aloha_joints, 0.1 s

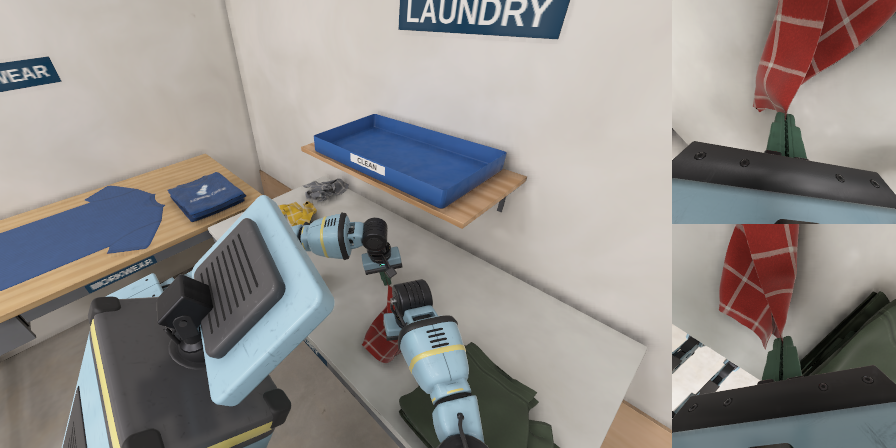R joints 123 31 -79 94 -91 96 7, 559 -133 95, 8 7 -99, 83 -56 3, 2. L joints 126 9 -83 55 82 -87 -80, 687 60 92, 21 -6 -98, -78 58 -21, 2. Torso joints 321. Base. Camera 144 -440 860, 47 65 -59, 79 -62 -6
[2.196, 0.153, -1.452, 0.964, 1.430, -1.513, -1.394, 0.02, 2.155, 0.549, -1.383, 1.638, -1.586, 1.670, 0.114, 0.01, 0.321, 0.000, 0.000, 0.000]

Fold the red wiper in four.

[2.213, 0.198, -1.433, 1.044, 1.444, -1.549, -1.315, 0.00, 2.179, 0.553, -1.370, 1.659, -1.577, 1.687, 0.088, 0.00, 0.321, 0.000, 0.000, 0.000]
